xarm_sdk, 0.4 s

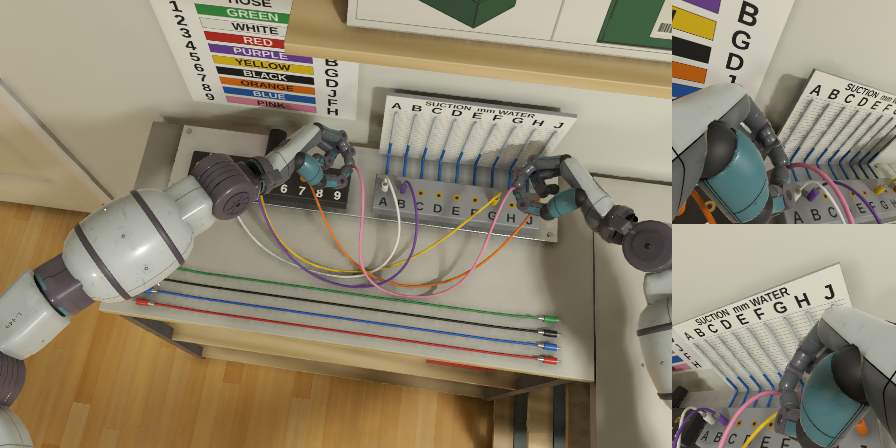R 942 -251 141, -1 84 -54, 100 1 0, 0, tips 22 49 134, 28 65 136, 9 56 79. L 936 45 141, 1 -82 -57, -100 -1 1, 0, tips 23 -49 134, 28 -65 136, 9 -56 79. Base. Camera 478 -9 1094, 34 6 -94, 16 -99 -1
right.set_servo_cartesian([942.3, -250.9, 141.4, -179.5, -57.6, 90.4])
right.set_gripper_position(0)
right.move_thumb(21.9, 49.0, 133.6)
right.move_index(27.9, 64.9, 136.4)
right.move_middle(8.8, 56.2, 78.7)
left.set_servo_cartesian([936.2, 45.2, 140.5, 179.4, -55.1, -88.7])
left.set_gripper_position(0)
left.move_thumb(22.8, -48.7, 134.2)
left.move_index(27.7, -65.2, 135.8)
left.move_middle(8.7, -55.7, 78.7)
base.move(0.0, 0.0, 0.0)

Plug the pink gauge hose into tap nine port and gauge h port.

right.set_servo_cartesian([941.3, -251.5, 142.2, -179.6, -57.7, 90.3])
right.move_thumb(26.0, 59.9, 127.6)
right.move_index(30.0, 53.9, 129.4)
right.move_middle(8.8, 56.2, 76.7)
left.set_servo_cartesian([935.2, 44.9, 141.6, 179.5, -55.6, -88.8])
left.move_thumb(25.8, -60.6, 128.3)
left.move_index(29.6, -55.2, 129.9)
left.move_middle(8.8, -56.7, 76.7)
